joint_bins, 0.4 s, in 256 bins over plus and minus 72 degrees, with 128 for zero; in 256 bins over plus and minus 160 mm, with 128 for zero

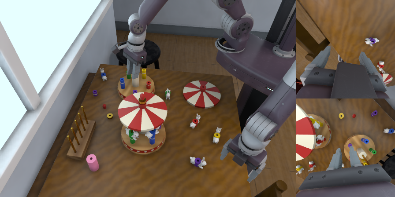R joints 29 35 4 101 8 32 147, 461 -397 187, 16 -1 -99, -5 -100 0, 26. L joints -6 31 24 92 0 33 6, 467 144 127, 0 0 -100, 0 -100 0, 94. Torso joints 702. Base. Camera 921 199 829, -46 -50 -73, -73 68 0

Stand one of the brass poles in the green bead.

129 118 146 127 198 101 65 71 128 128 128 128 128 128 128 255 128 128 128 128
